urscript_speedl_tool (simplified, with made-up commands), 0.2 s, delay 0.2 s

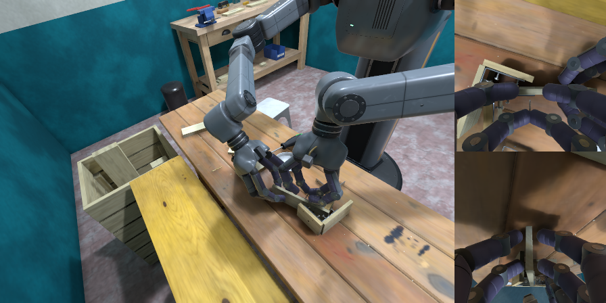R 64 522 357, 51 76 -42, 64 0 77, 17, tips 22 -18 176, 22 18 176, -22 18 176, -22 -18 176. L 130 491 321, -21 95 -24, -76 0 65, 25, tips 22 22 155, 22 -22 156, -22 -6 171, -22 6 171. Camera 1304, -11 68 72, 99 17 0

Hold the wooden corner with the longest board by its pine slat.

right: speedl(in_tool([0.000, 0.000, 0.000, 0.00, 0.00, 0.00]), a=5)
right: rq_move(244)
right: set_thumb([0.000, 0.005, 0.000])
right: set_index([0.000, -0.005, 0.000])
right: set_middle([0.000, -0.005, 0.000])
right: set_ring([0.000, 0.005, 0.000])
left: speedl(in_tool([0.000, 0.000, 0.000, 0.00, 0.00, 0.00]), a=5)
left: rq_move(213)
left: set_thumb([0.000, 0.000, 0.000])
left: set_index([0.000, 0.000, 0.000])
left: set_middle([0.000, 0.000, 0.000])
left: set_ring([0.000, 0.000, 0.000])
